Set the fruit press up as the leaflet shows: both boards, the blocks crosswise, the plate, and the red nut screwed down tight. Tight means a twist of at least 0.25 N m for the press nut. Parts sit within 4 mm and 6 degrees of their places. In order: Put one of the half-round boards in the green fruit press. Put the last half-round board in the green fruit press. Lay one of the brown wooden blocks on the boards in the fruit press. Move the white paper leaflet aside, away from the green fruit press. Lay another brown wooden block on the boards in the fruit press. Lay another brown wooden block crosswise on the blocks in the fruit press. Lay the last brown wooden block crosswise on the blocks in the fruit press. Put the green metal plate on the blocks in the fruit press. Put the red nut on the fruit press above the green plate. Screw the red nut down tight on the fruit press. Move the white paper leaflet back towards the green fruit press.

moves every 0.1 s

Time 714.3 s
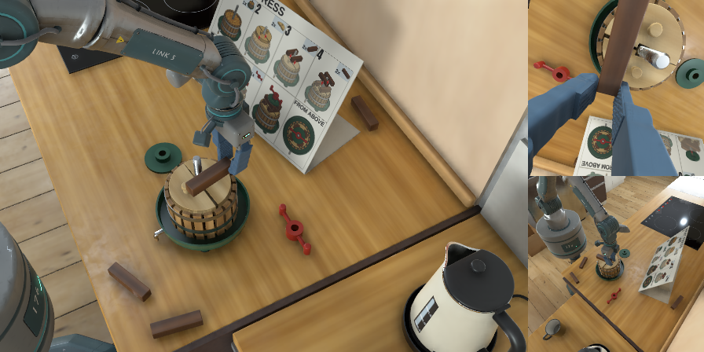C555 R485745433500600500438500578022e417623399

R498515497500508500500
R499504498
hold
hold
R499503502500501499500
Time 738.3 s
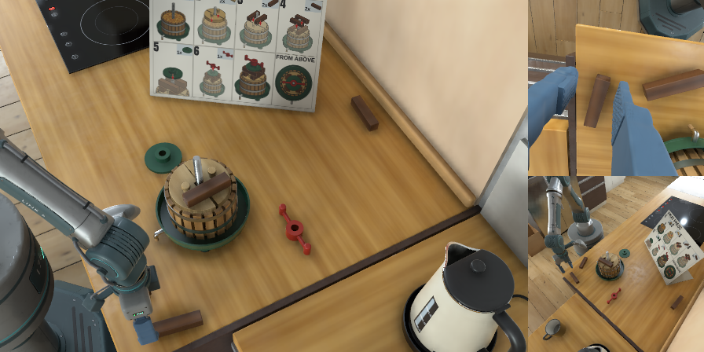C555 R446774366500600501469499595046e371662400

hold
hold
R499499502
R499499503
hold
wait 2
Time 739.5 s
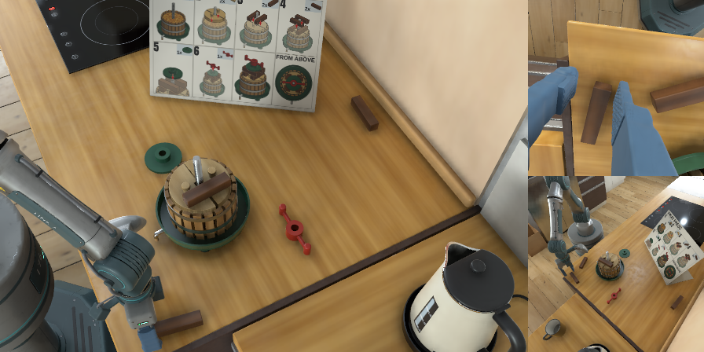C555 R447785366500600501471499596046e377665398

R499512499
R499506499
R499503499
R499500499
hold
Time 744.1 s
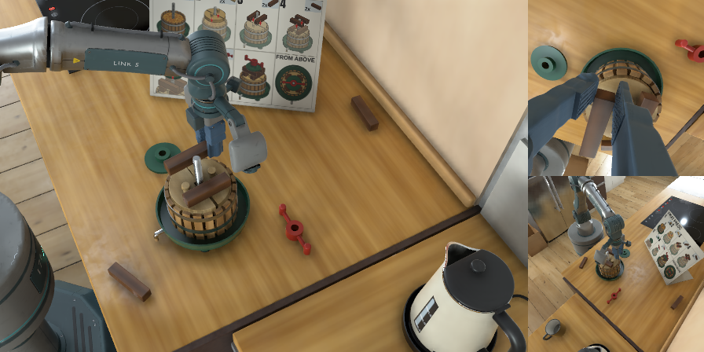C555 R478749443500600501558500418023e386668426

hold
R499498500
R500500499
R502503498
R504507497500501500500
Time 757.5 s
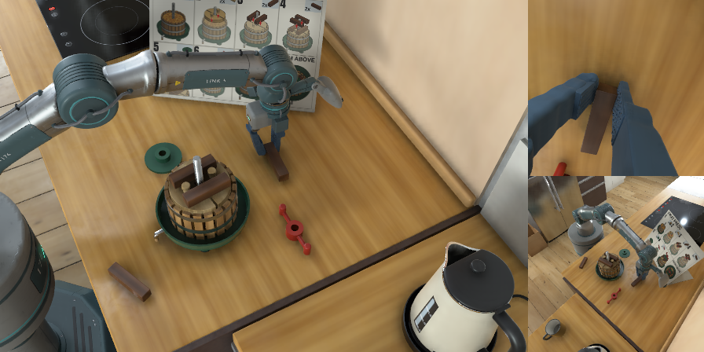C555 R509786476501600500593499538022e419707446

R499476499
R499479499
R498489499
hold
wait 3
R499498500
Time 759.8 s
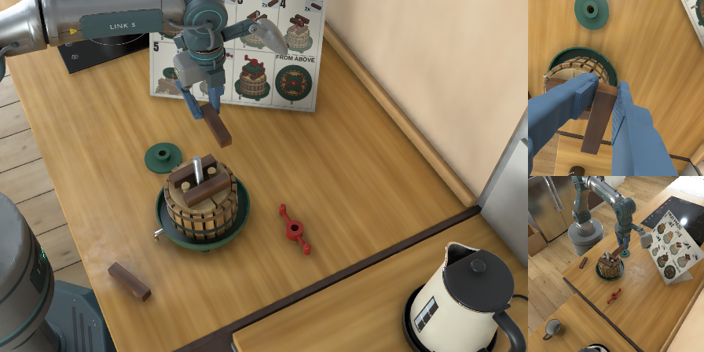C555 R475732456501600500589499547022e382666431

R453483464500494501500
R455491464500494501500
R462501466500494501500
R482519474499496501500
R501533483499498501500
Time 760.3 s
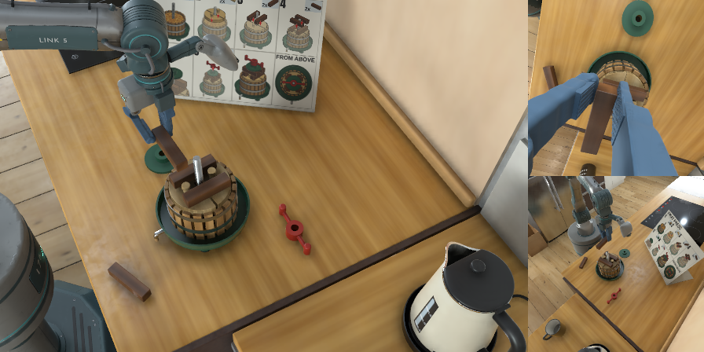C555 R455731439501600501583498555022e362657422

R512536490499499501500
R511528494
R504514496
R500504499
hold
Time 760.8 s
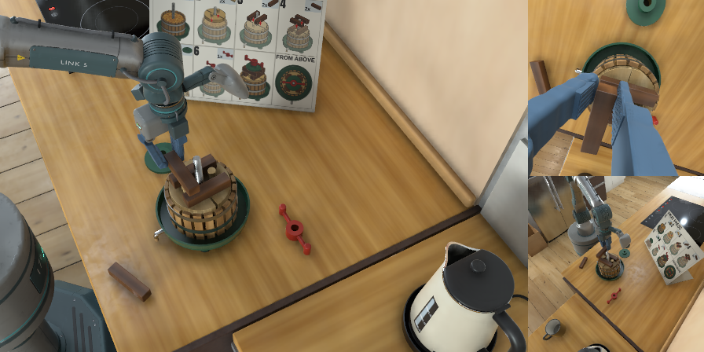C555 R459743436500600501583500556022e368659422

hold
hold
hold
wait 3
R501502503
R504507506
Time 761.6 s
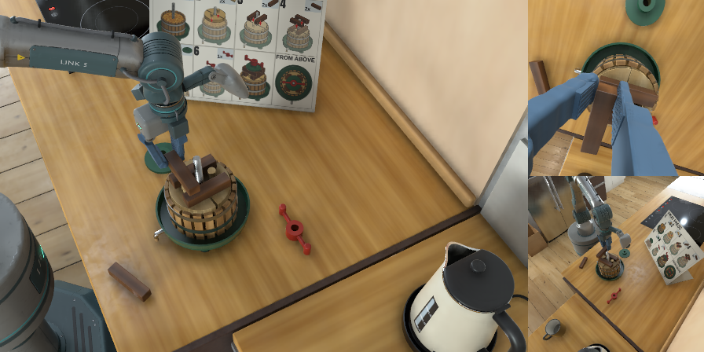C555 R460744436500600501583500556022e368659422

R503511505
R501512502
R499510500
R499507500
R499505500
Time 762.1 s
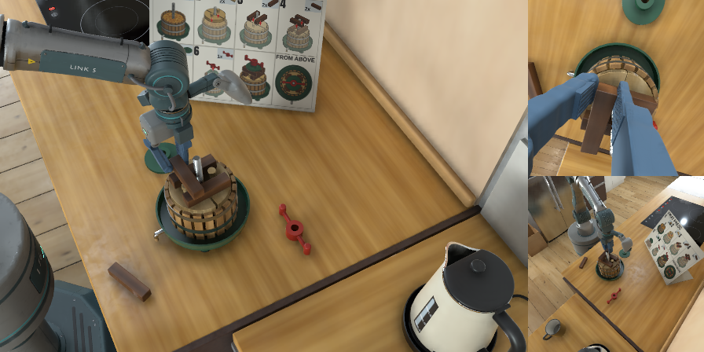C555 R461750438500600501583500556022e371660423

R499504500
R499502500
hold
hold
R498499500500499500515
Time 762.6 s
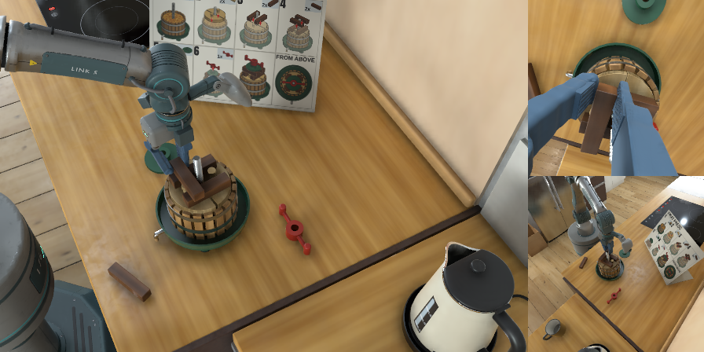C555 R461751438500600501583500556022e371660423

R498499500500499500510
R499499500500500500500
hold
R499498500
R500495500
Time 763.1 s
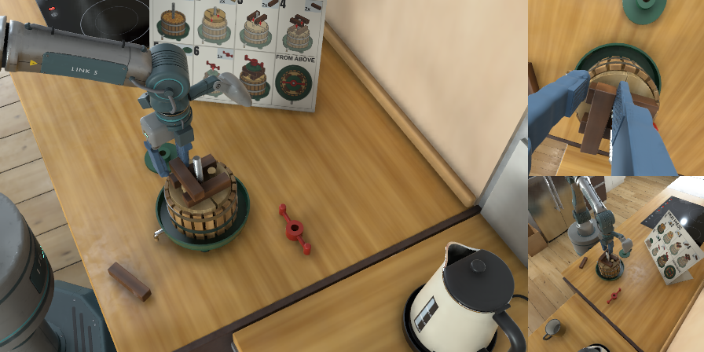C555 R461751438500600501583500556033e371660423

R501491501
R500484501
R499479500
R497476498500497500500
R496479496500492500500
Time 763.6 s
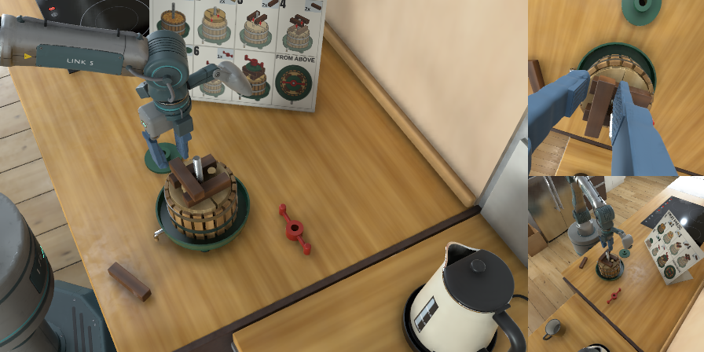C555 R461743438500600501582500558033e369660423

R492489491500481500500
R488500486500470500500
R485506483500464500500
R485507483500463500513
R485508483501463500500
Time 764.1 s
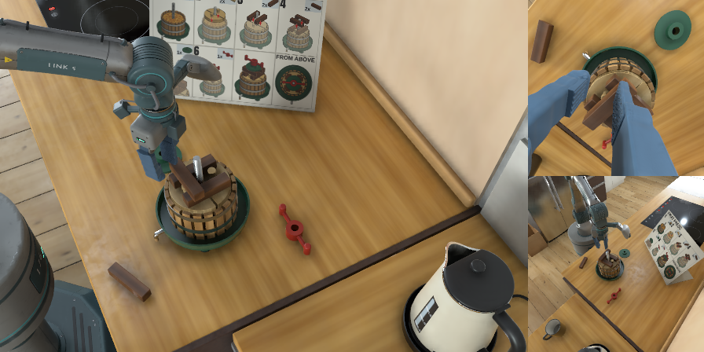C555 R455743431500600500541500591033e363658420

R484509483501462500500
R484508482500462500500
R484508482499463500500
R485508483500463500500
R485509483500462500500
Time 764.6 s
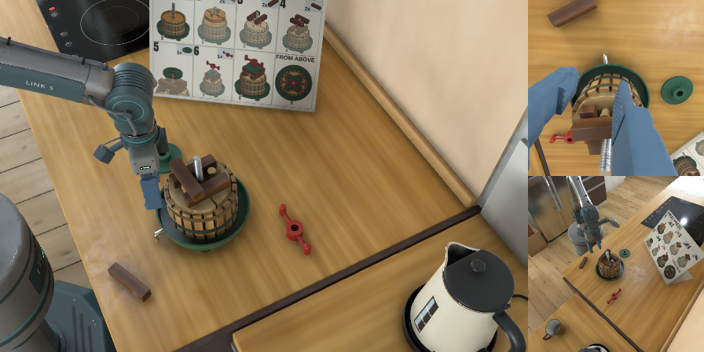C555 R448748421500600501472499596046e357656418

R485510482500462500500
R484511482500463500500
R484512483500463500500
R484512483499463500500
R485513483499463500500
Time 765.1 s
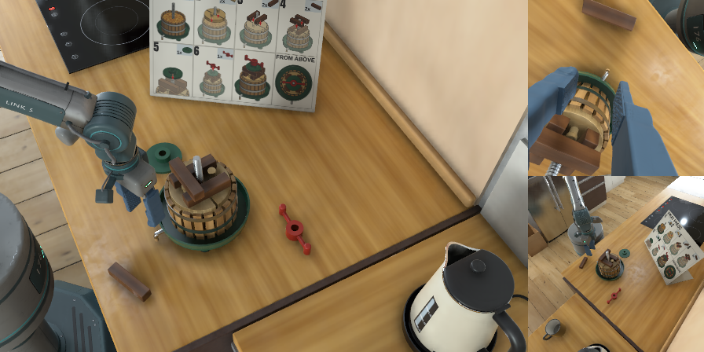C555 R440755412500600501416500554046e352655416

R485515483500462500500
R485516482500462500500
R484516482499463500500
R484515483499463500500
R484515483499463500500
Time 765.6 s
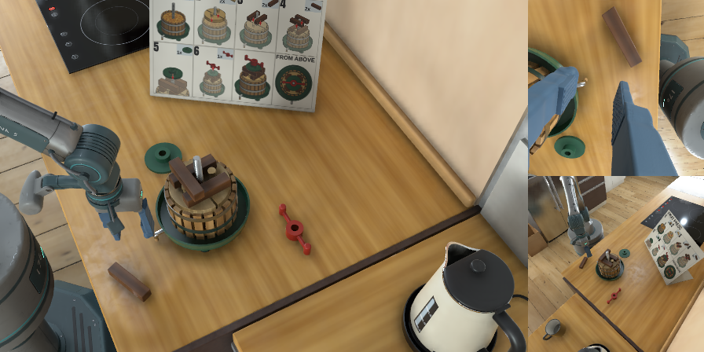C555 R432764402500600501401500487046e349654415

R485515484500463500500
R486515485500465500500
R488512486499471500500
R489510489499476499500
R490508491499479499500
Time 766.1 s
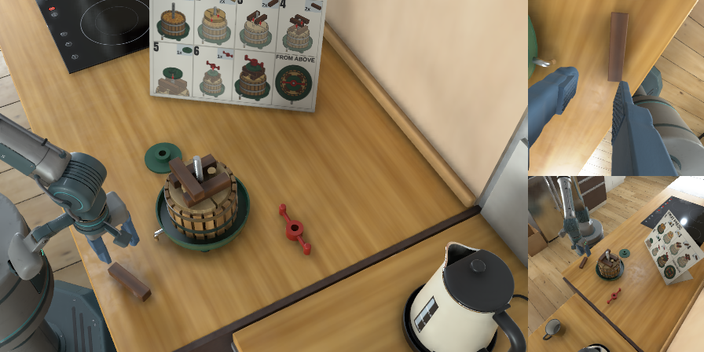C555 R426771394500600501425501433046e349654413

R492506492499483500500
R495503496500490500500
hold
R499499500
hold
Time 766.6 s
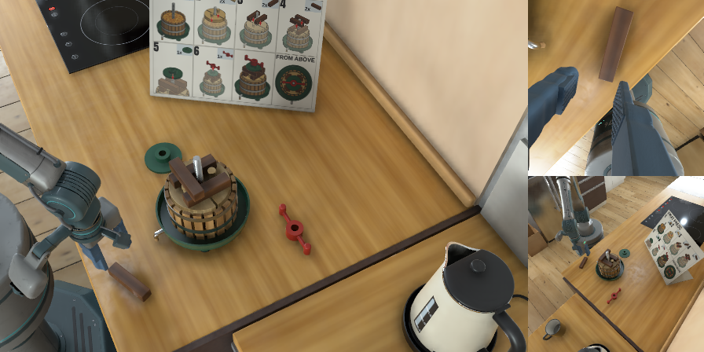C555 R424774392500600501438501422046e349654413

R499501500
R499511500499501500500
R499521499
R499526500
R500524500
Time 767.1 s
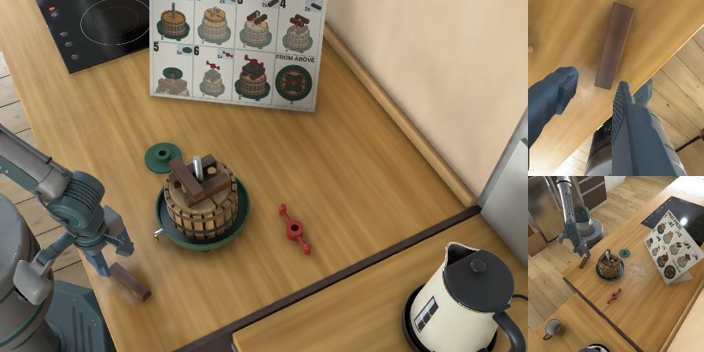C555 R424782392500600500437500423046e354655411

R500518501
R500512502
R499507503
R500503502
hold
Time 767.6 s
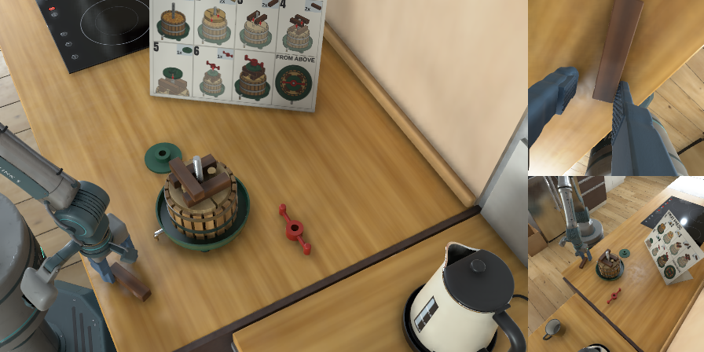C555 R424788392500600500437500423046e360657410

hold
R499499501500500500460
R499499501500500500460
R499499500500500500460
R499499500500500500462
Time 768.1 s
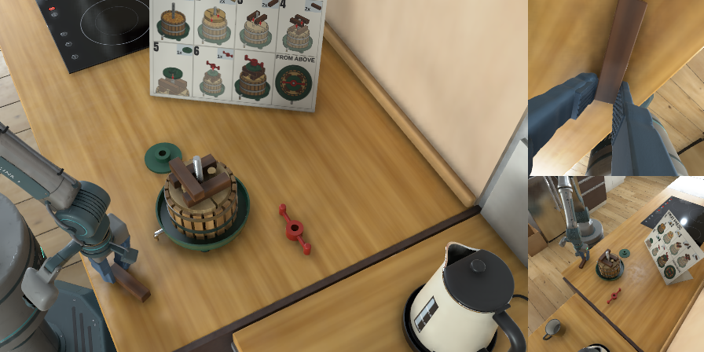C555 R425788392500600500437500423023e360657410

hold
hold
R499498501
R498493501
R499486500
R499479500
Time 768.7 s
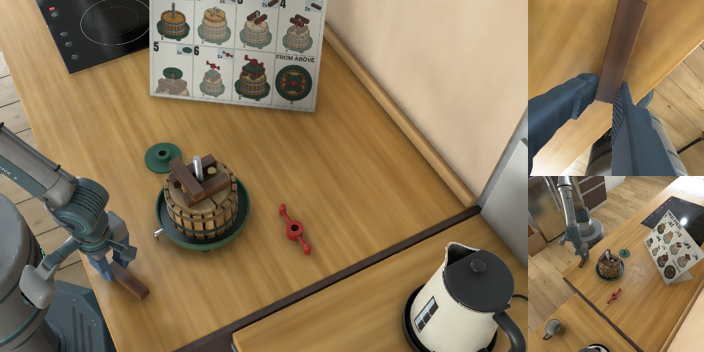C555 R425785392500600500437500423023e358656411

R499476501
R499484501
hold
hold
hold
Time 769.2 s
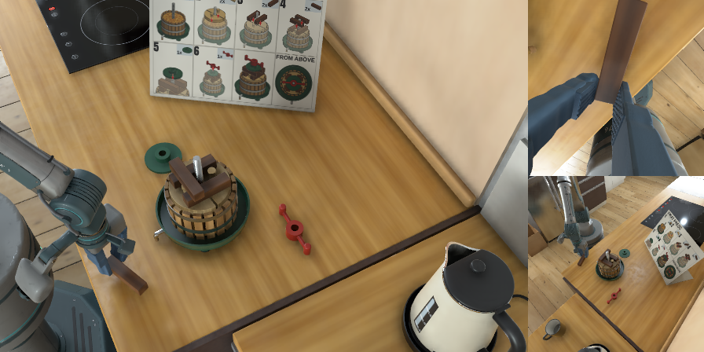C555 R425780392500600500437500423023e354655412

R499498500
R503488510500501500500
R511472526500503500500
R517460539500504500500
R518456543500504500500
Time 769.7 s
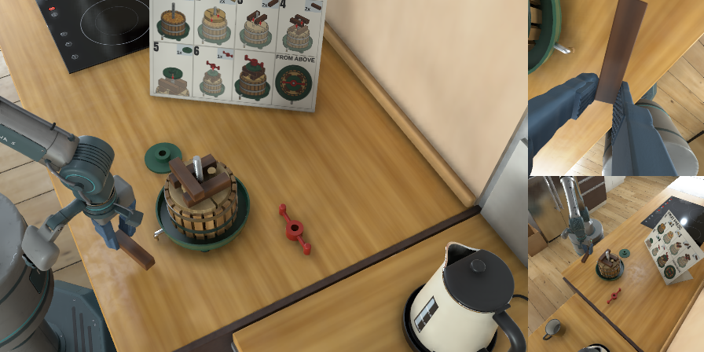C555 R430768404500600499433499425023e350655415

R519456543501504500500
R519456542501505500500
R519456542501505500500
R518456542501504500500
R518456542502504500500
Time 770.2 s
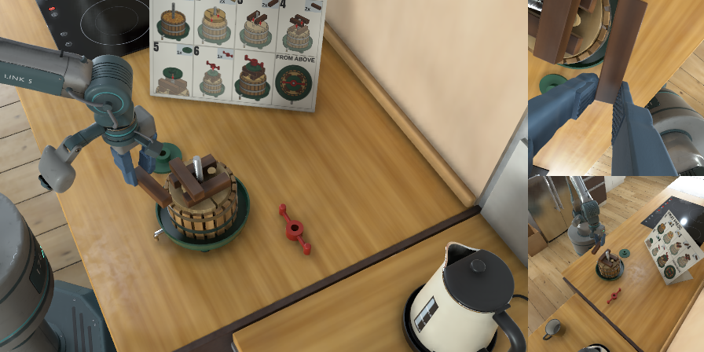C555 R440744426500600499427499431023e349654418

R519456542502504500500
R519456543501504500500
R519457543501504500500
R519457542501505499500
R519457542501505499500
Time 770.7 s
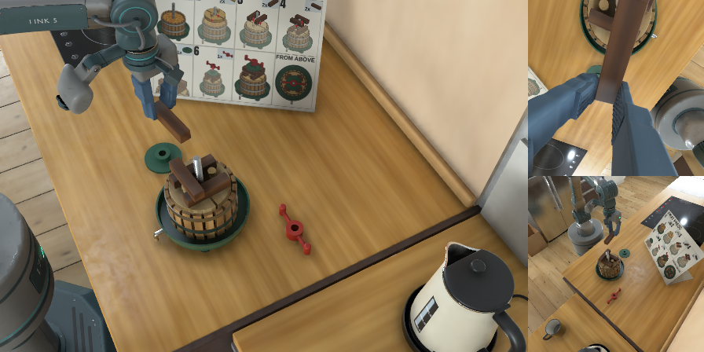C555 R451721449500600499422500438023e358656423

R518460539501504500500
R518468533501503500500
R517480524501503500500
R516492514501503500500
R515505502
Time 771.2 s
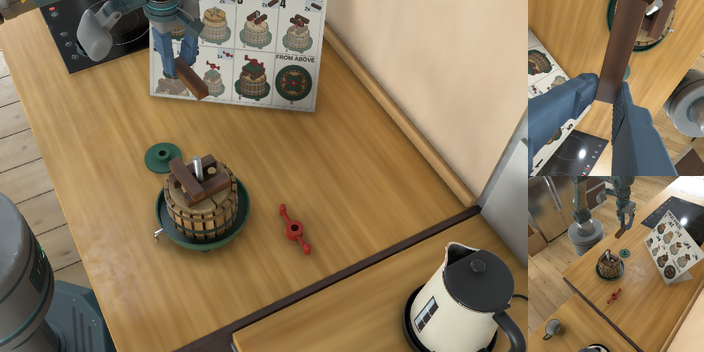C555 R460710463500600500418500443023e372661431

R514519491500502500500
R512531482
R511542474
R510547469500500499500
R509547468
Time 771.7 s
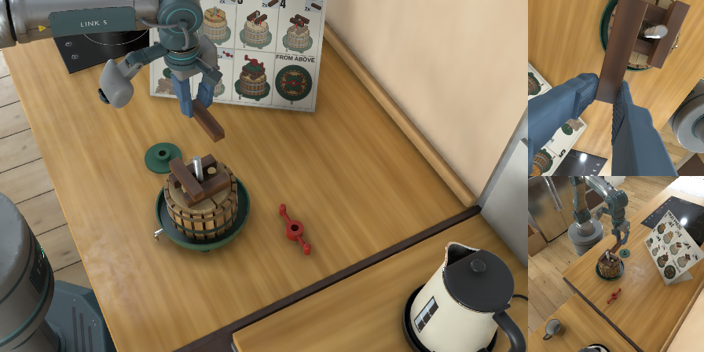C555 R467731451500600501417500444023e375662428

R507541472
R506532479
R503519487
R501507494
hold
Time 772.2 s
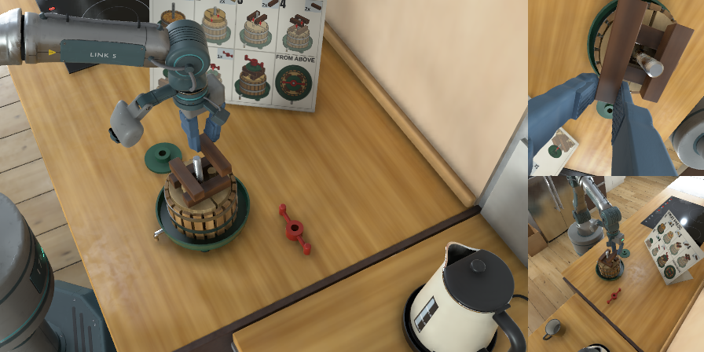C555 R470743443500600500417500444023e377663425

hold
hold
R495502498
R493507495500499500500
R494510495
R496511497
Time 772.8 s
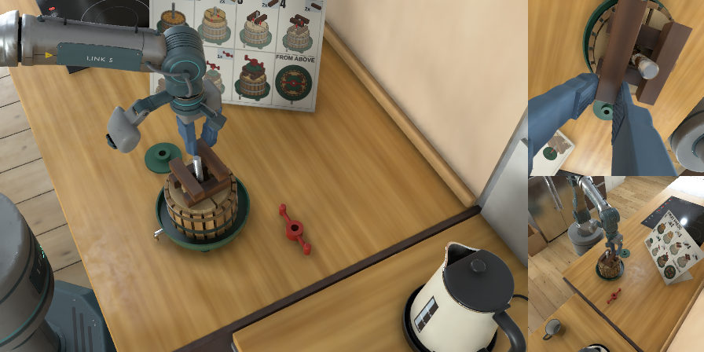C555 R468746441500600500418500443023e376663425

R498510499
R499508500
R499506500
R499504500
R499502500
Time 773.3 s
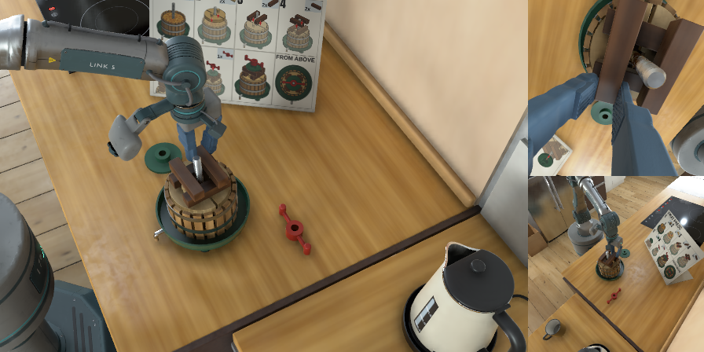C555 R468751441500600500418500443023e377663425

hold
hold
R498499500500500500515
R498499500500500500510
hold
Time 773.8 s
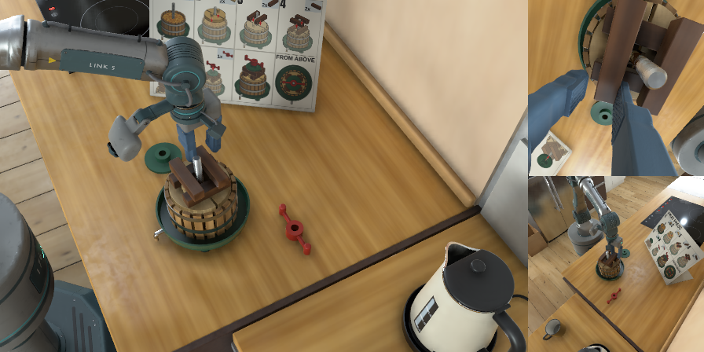C555 R468751441500600500418500443038e377663425

hold
hold
hold
R499498500
R498495499
R497491499
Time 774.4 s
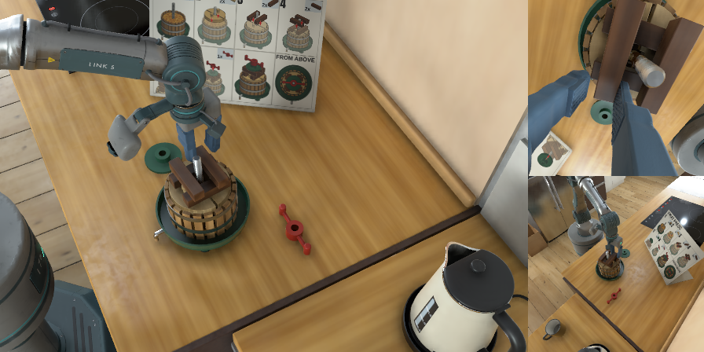C555 R467750441500600500418500443033e377663425

R498484499
R498479500
R497479502500502500500
R493484506500504500500
R485501514500510500500
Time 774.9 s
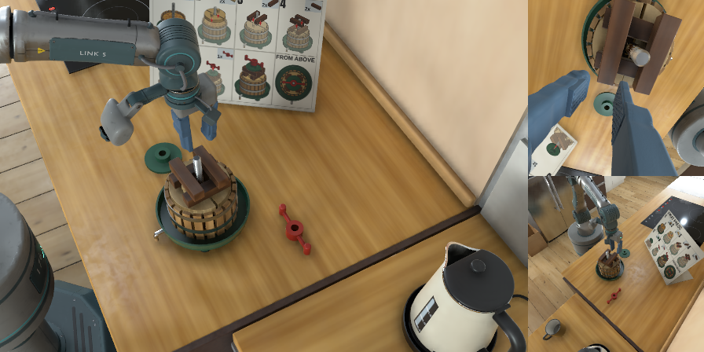C555 R465742443500600500415500447033e374662425

R476518523500516500500
R470530529500520500500
R468533530500522500525
R468534530500522500500
R469534530501521500500
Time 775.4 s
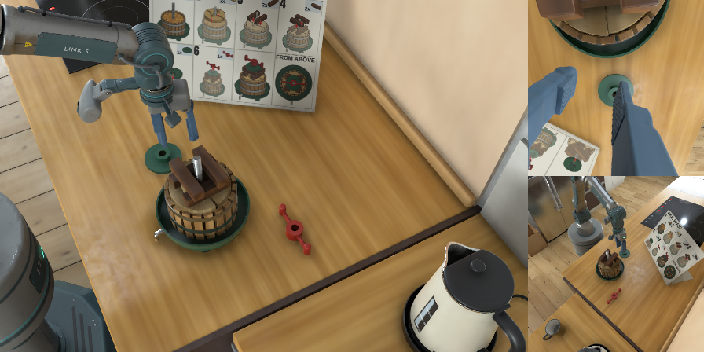C555 R450759458501600499401500483057e367659428

R470532529501520500500
R473529526501519501500
R478523520501515501500
R484517515501511500500
R490508508
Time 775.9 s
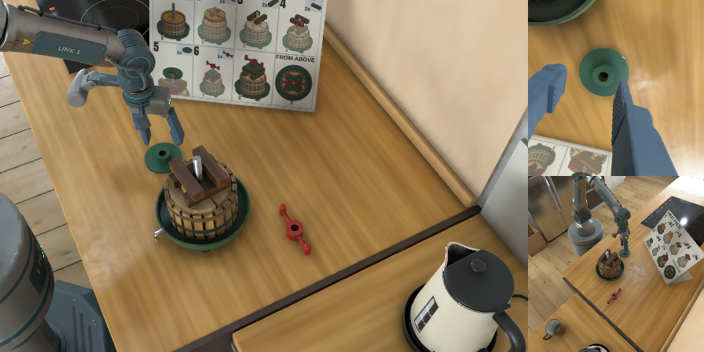C555 R439772470501600500401501511058e365659433

hold
R499499499500500501500
hold
hold
R500510499
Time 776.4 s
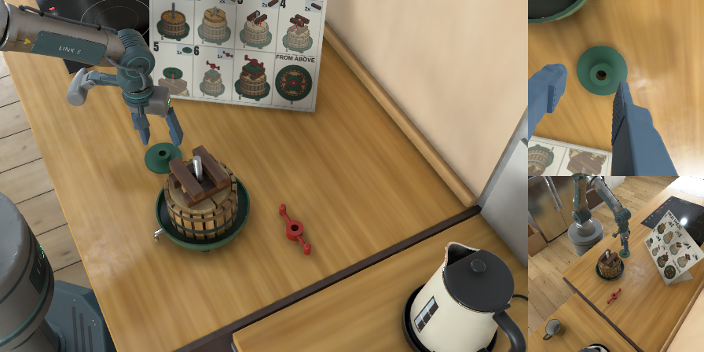C555 R438773470500600500401500511058e366660433

R500523500
R501528500501500500500
R501524500
R500518499
R500513499
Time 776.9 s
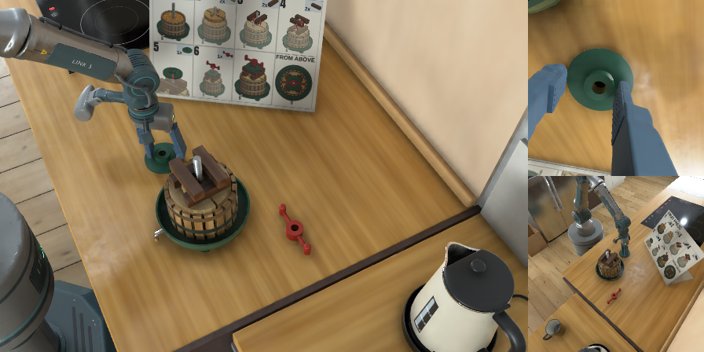C555 R439786470500600500401500511058e372662436

R501507499
R501503499
R501500499
hold
hold
R499499499500500500460
